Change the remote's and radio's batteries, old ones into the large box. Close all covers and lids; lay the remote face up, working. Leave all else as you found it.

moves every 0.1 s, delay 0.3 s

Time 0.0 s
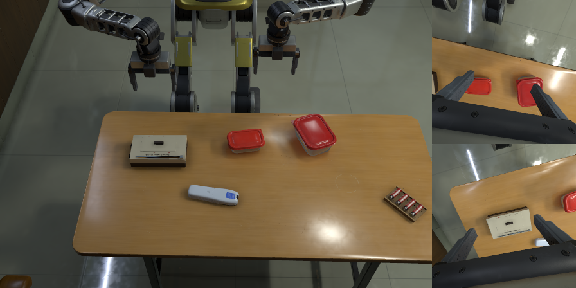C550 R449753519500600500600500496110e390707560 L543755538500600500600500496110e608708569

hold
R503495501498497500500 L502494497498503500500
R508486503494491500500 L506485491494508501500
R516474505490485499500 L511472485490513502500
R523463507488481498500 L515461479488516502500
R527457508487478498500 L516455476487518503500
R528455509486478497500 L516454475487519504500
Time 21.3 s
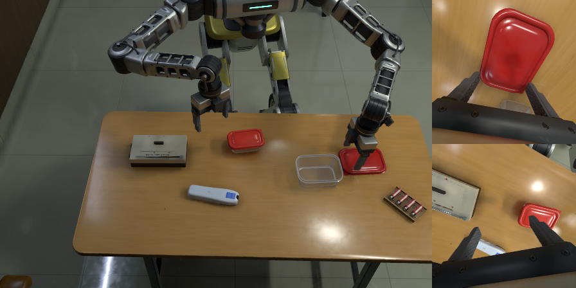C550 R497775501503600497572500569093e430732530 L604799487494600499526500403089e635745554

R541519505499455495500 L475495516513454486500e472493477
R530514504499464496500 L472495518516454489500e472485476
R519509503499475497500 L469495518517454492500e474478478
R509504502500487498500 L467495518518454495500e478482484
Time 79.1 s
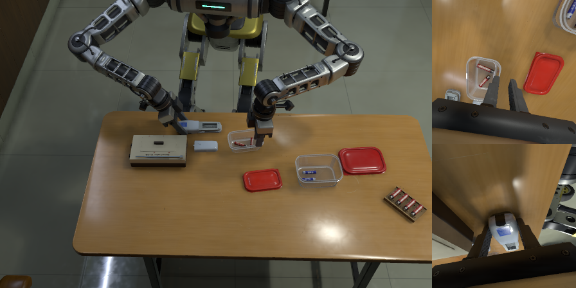C550 R469805524547588499501500600048e386749567 L527790495495600499511500401019e596734529

L489500507
hold
hold
L501501500500505502496
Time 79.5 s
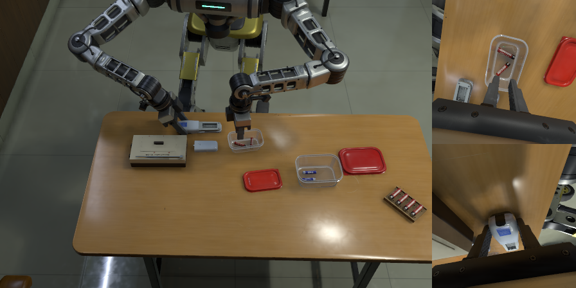C550 R469805524547588499501500600048e386749567 L514791503500600499514499401019e584736522

L503503500499510504500
L505504500498516507500
L506505501497521509500
L506505501497523509500
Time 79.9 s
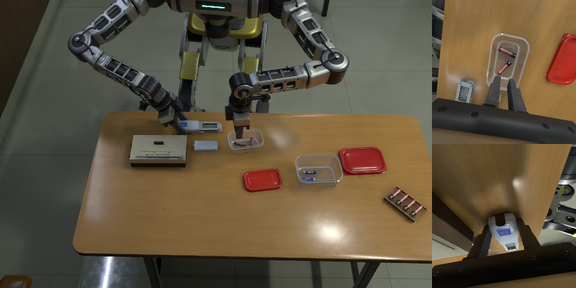C550 R469805524547588499501500600048e386749567 L514791503498600499509499400015e584736522

L506506501497522509500
L505508501498520509500
L505511500498517507500
L502517499499510504500
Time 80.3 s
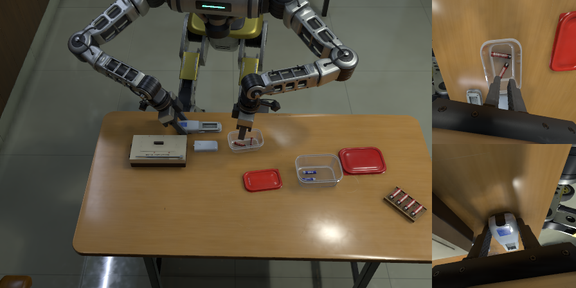C550 R469805524547588499501500600048e386749567 L517793503485599497478494403015e592737527

L500521498499504502500
L499518498
L500513499500500500500
L500508499
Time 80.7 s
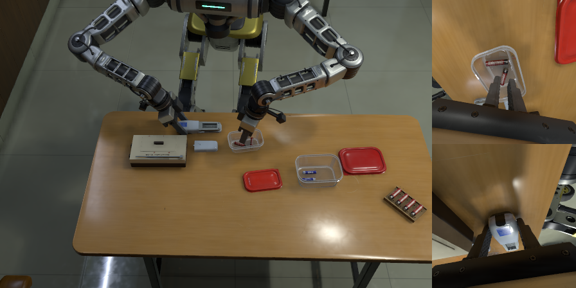C550 R469805524547588499501500600048e386749567 L518801503476597499459489409015e597741532

L500504499500500500485
L500502500
hold
hold
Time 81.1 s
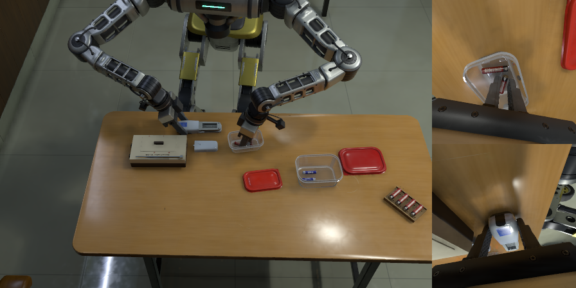C550 R469805524547588499501500600048e386749567 L518805503476597499459489409015e597742532

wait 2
L500494501
L501487502e501490498
L501477502e502487498
L499471504500499499500
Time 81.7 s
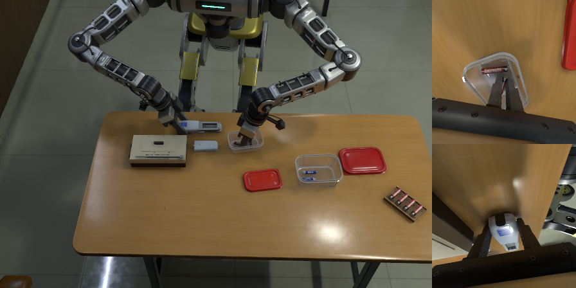C550 R469805524547588499501500600048e386749567 L518805503476597499459489409009e597742532

L491473510501495497500
L483480517501491495500
L473491524501487492500
L466501529502484491500
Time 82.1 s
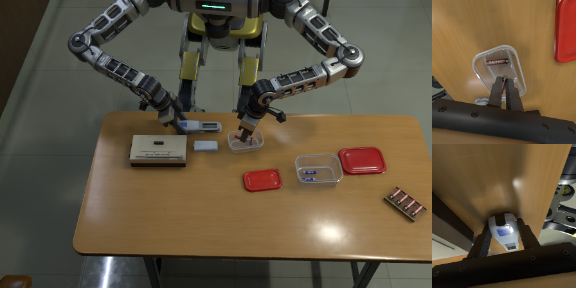C550 R469805524547588499501500600048e386749567 L518794505477597498461489409009e597737531

L464508531503483491500
L465511529503484491500
L472510523503486492500
L481507517502489494500
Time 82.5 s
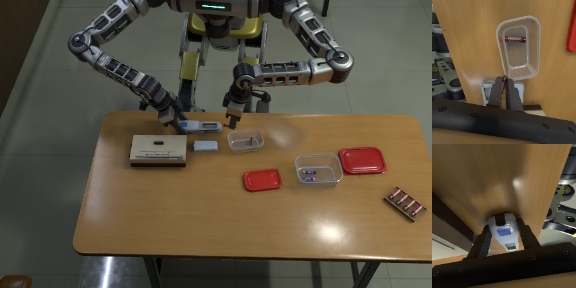C550 R469805524547588499501500600048e386749567 L507791514487599497476494403009e586738524

L491503509501494497500
hold
hold
L499504500
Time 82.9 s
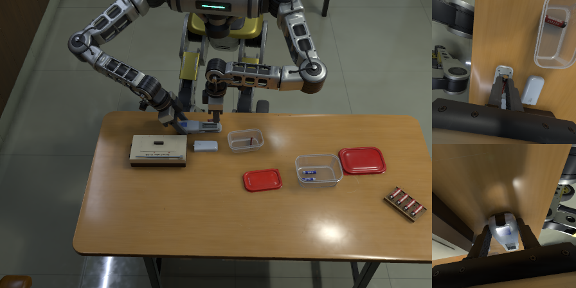C550 R469805524547588499501500600048e386749567 L494795525500600500498500400009e566742518

L499508500
L500511500500499501500
L500512500
L499510500
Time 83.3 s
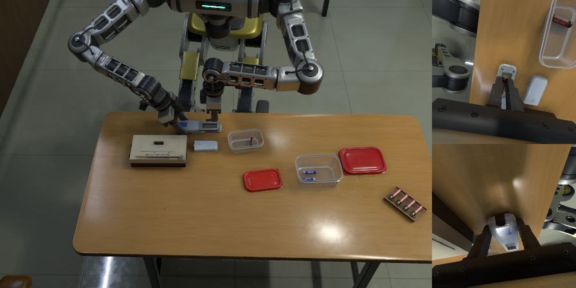C550 R469805524547588499501500600048e386749567 L494796525500600500498500400009e566742518

L499507500
L499504500
L498502500500500500510
L498501500500500500508
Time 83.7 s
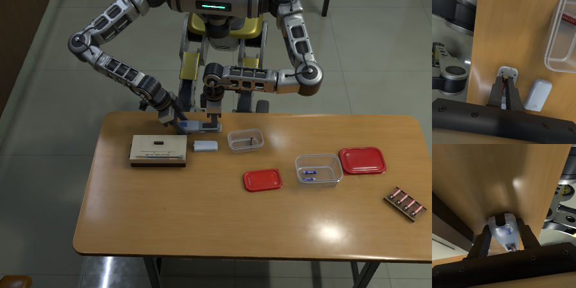C550 R469805524547588499501500600048e386749567 L494801525499600500499500400009e566745519

hold
hold
hold
hold
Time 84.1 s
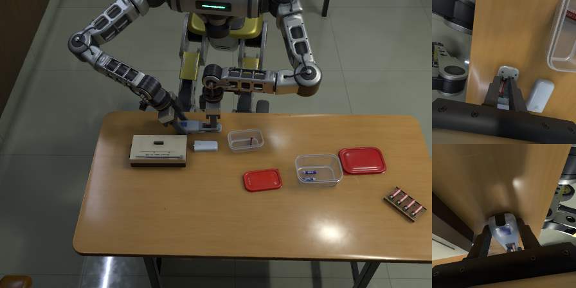C550 R469805524547588499501500600048e386749567 L493802525499600500499500400017e566745519

L501496499
L502491498
L506484493500499500500
L512479486500497500503e512484498
L521478477500495500500
L528481470500495500500
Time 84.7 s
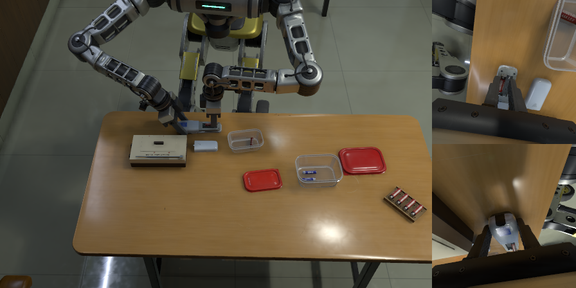C550 R469805524547588499501500600048e386749567 L495798524499600500500500400017e567744518

L531488466500494499500
L530495466500493499500
L524502473500495500500
L517505482500496500500
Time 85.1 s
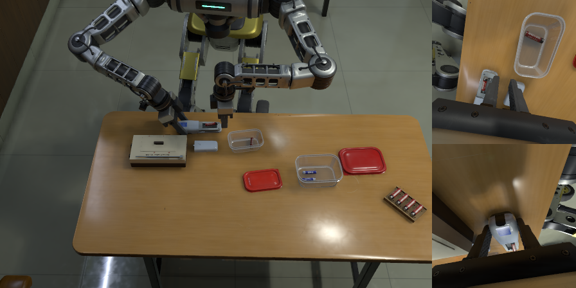C550 R469805524547588499501500600048e386749567 L504790513499600500506500400020e575738519

L508504492
L503502498
hold
hold
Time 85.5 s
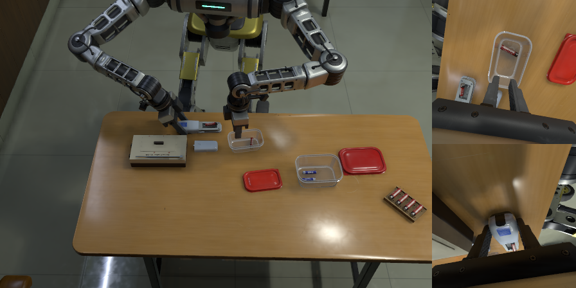C550 R469805524547588499501500600048e386749567 L513791503500600500514500401020e583737522

L501500499500491500500
L504501499500481499495
L509502499501469498500
L513503499501459498500
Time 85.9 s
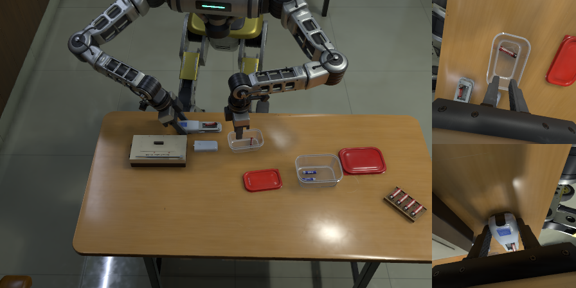C550 R469805524547588499501500600048e386749567 L514791503500600500516500401020e583737522

L515503498501454498500e510500505
L516503498502454498500
L515503498502455498500
L513505499502457499500
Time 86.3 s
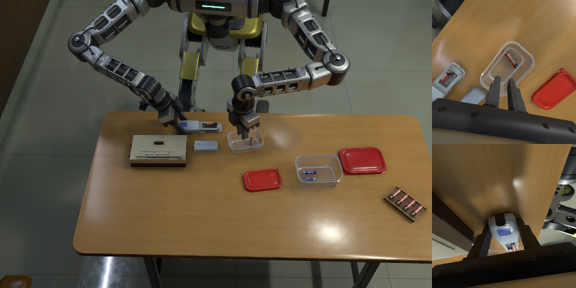C550 R469805524547588499501500600048e386749567 L518792503502600502562500422015e585738523

L508510500502467499500
L505515500501479500500
L502519500500490500500
L501521500
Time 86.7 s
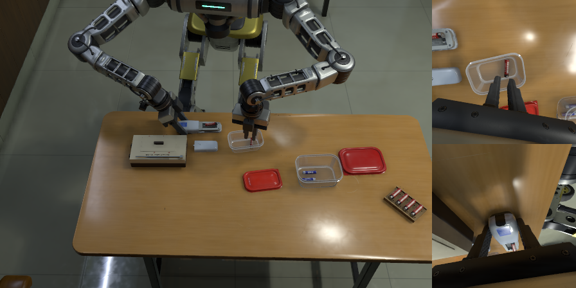C550 R469805524547588499501500600048e386749567 L524794502501600506597500476015e590739526

L500517500
L499511500
L499506500
L500504500500500500485
